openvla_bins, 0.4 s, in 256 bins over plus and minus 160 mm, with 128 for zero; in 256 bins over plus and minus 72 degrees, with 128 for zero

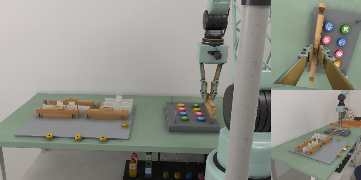R 328 30 1352, -1 95 30, -100 -2 5, 18. Base. Camera 530, 0 -96 -29

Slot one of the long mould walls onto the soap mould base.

128 136 130 128 128 128 11 128 128 128
